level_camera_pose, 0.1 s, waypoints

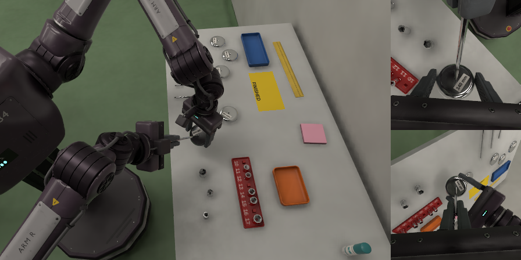R -60 584 310, 50 70 51, 2 -59 81, 5. L 3 668 373, -11 99 -11, -70 0 71, 69. Camera 1623, -1 86 51, 100 1 0
R485646328550570551502441581005 L501667343489599489430500571069

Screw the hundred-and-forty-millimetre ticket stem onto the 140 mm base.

R485646328550570550502441581016 L501667343489599489430500571059
